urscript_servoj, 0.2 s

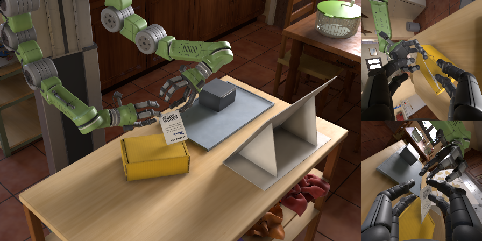R joints -7 -21 62 50 106 -98 -22, 472 91 157, 4 97 -24, 59 17 79, 26, tips 18 -21 147, 18 21 147, -18 21 147, -18 -22 147. L joints 22 -11 72 42 129 -160 -23, 479 154 184, -3 -84 -55, 2 55 -84, 60, tips 18 38 147, 18 -38 147, -18 -38 147, -18 37 147. Torso joints 743. Base. Camera 1579 -599 1068, -66 48 -59, 57 82 3
servoj([-0.1157, -0.3692, 1.0833, 0.8703, 1.8475, -1.7064, -0.3764]) # right
rq_move(203) # right
set_thumb([0.018, -0.021, 0.147]) # right
set_index([0.018, 0.021, 0.147]) # right
set_middle([-0.018, 0.021, 0.147]) # right
set_ring([-0.018, -0.022, 0.147]) # right
servoj([0.3893, -0.1976, 1.2518, 0.7308, 2.2525, -2.7877, -0.3936]) # left
rq_move(134) # left
set_thumb([0.018, 0.038, 0.147]) # left
set_index([0.018, -0.038, 0.147]) # left
set_middle([-0.018, -0.038, 0.147]) # left
set_ring([-0.018, 0.037, 0.147]) # left
set_torso([0.743])
set_base([0.000, 0.000, 0.0000])

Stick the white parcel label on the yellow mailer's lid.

servoj([-0.1594, -0.3485, 1.0636, 0.8630, 1.8192, -1.6450, -0.3978]) # right
set_ring([-0.018, -0.021, 0.147]) # right
rq_move(133) # left
